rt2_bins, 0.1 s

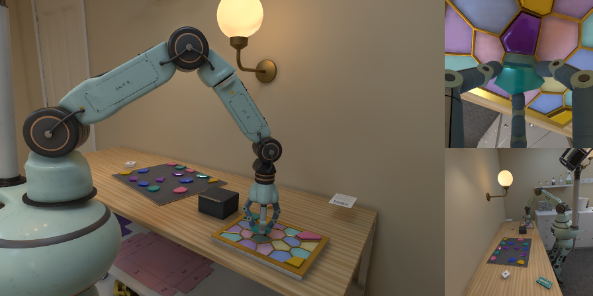R 397 -367 58, 0 1 -100, 0 -100 -1, 45, tips 0 -32 146, 27 15 146, -26 14 146. Base. Camera -320 -722 493, 79 57 -23, 59 -81 2

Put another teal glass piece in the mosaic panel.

0 128 128 126 128 128 129 201 128 128 128 128 128 128 128 128 128 128 128 128
